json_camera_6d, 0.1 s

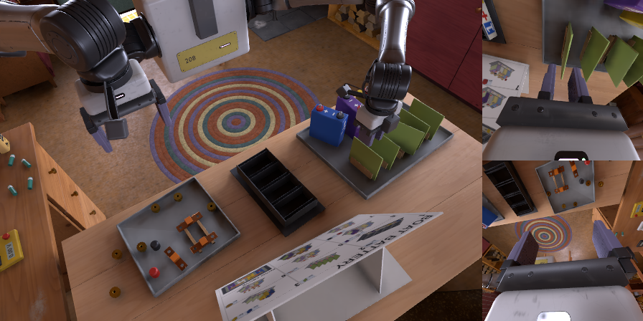R -178 -56 537, 10 60 79, -87 44 -23, 94. L 329 -63 817, 10 60 79, 83 -48 26, 24. Base. Camera 799, -10 -61 -79
{"right": {"position": [-0.178, -0.056, 0.537], "rotation": [0.481, 0.667, -0.569, -0.871, 0.435, -0.226], "gripper": 0.094}, "left": {"position": [0.329, -0.063, 0.817], "rotation": [-0.541, -0.634, 0.552, 0.835, -0.483, 0.264], "gripper": 0.024}, "base": [0.000, 0.000, 0.000]}

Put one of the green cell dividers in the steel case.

{"right": {"position": [-0.178, -0.056, 0.537], "rotation": [0.481, 0.667, -0.569, -0.871, 0.435, -0.226], "gripper": 0.094}, "left": {"position": [0.339, -0.054, 0.835], "rotation": [-0.550, -0.629, 0.550, 0.830, -0.489, 0.270], "gripper": 0.024}, "base": [0.000, 0.000, 0.000]}
